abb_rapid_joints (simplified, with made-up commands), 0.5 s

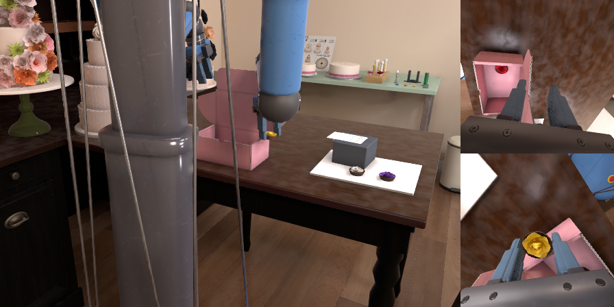R joints -14 1 104 -4 -102 -33, 442 -143 914, 6 -5 -100, -71 70 -8, 46. L joints -7 23 98 10 -108 -95, 585 112 1051, 19 -20 -96, 94 -26 24, 36. Torso joints 793. Base. Camera -796 -325 1313, 91 23 -35, 25 -97 1
T_ROB_R: MoveAbsJ [-13.6,0.7,103.6,-3.8,-101.6,-32.7], v10, fine, tool0;
T_ROB_R: g_MoveTo 45.8;
T_ROB_L: MoveAbsJ [-7.4,22.6,97.9,10.3,-107.7,-94.9], v10, fine, tool0;
T_ROB_L: g_MoveTo 36.2;
Set_torso [792.5];
Set_base [0.0,0.0,0.0];

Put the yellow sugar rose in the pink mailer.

T_ROB_R: MoveAbsJ [-26.7,11.7,89.9,-3.2,-100.1,-19.3], v300, fine, tool0;
T_ROB_R: g_MoveTo 44.5;
